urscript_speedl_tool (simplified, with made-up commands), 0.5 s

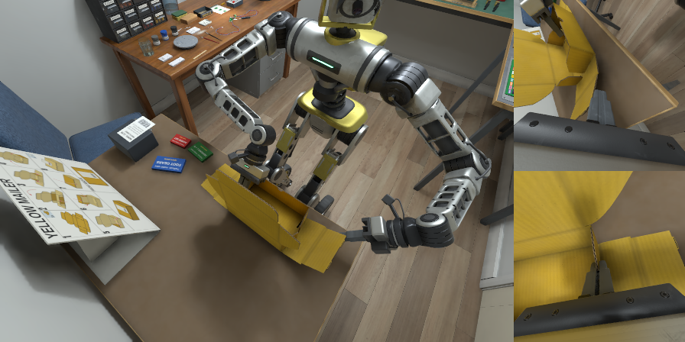R -52 660 358, -35 79 -51, -78 5 62, 3. L 241 629 206, -75 65 13, 64 76 -12, 0. Base. Camera 691, 1 83 56, 100 -1 0

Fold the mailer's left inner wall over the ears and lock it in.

right: speedl(in_tool([0.000, -0.002, -0.001, -0.06, 0.00, -0.04]), a=5)
right: rq_move(255)
left: speedl(in_tool([-0.029, -0.069, 0.055, 0.03, 0.61, 0.50]), a=5)
left: rq_move(119)
set_base([0.000, 0.000, 0.000])
